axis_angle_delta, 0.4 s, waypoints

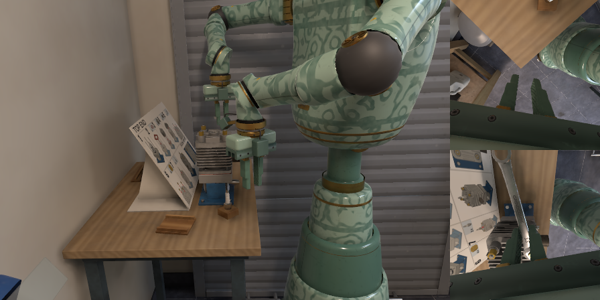R 312 -237 230, 0 0 -100, -99 12 0, 14. L 352 127 161, 0 0 -100, -97 -24 0, 22. Base. Camera 624 828 485, -27 -91 -31, -95 30 -4

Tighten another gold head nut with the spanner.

right position: -0.2 0.0 0.0; rotation: 0.00 0.01 -1.00 2.4; gripper: 0.0
left position: 0.0 0.0 0.0; rotation: -0.61 -0.68 -0.40 0.6
base: 0.0 0.0 0.0
